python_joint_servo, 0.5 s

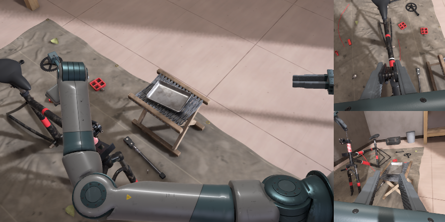R joints 25 23 -13 101 -94 66 -28, 649 -87 587, 33 91 -26, 85 -41 -33, 45. L joints 67 85 -53 81 69 -77 38, 559 810 711, 41 33 -85, 68 -73 4, 28. Torso joints 341. Camera -166 537 1596, 58 -7 -81, -11 -99 1
right.servo_j([0.441, 0.405, -0.226, 1.763, -1.643, 1.159, -0.489])
right.gripper.move(0.045)
left.servo_j([1.161, 1.492, -0.922, 1.421, 1.196, -1.346, 0.671])
left.gripper.move(0.028)
torso.move(0.341)

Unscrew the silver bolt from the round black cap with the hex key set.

right.servo_j([0.441, 0.405, -0.227, 1.762, -1.644, 1.159, -0.488])
left.servo_j([1.101, 1.530, -0.911, 1.055, 1.916, -1.183, -0.358])
left.gripper.move(0.000)
